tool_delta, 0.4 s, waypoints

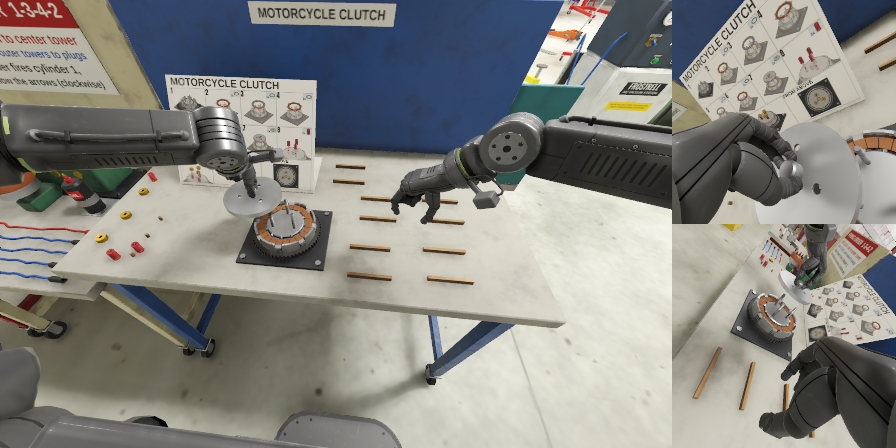R 146 357 342, 0 100 1, -90 0 44, 27, tips 13 12 105, 12 66 105, 5 37 62, -8 34 55, -18 33 50. L -187 366 428, 0 100 0, 30 0 -95, 14, tips 13 -25 104, 20 -52 105, 5 -53 105, -8 -35 47, -18 -35 43. Base. Camera 509, 0 75 66, 100 0 0

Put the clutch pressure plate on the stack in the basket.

R500499500500500500501t500500500i500500500m499500500r501500500l500499500 L555537506500500478486t502484495i498509497m500508497r500500501l500500500 B500500500
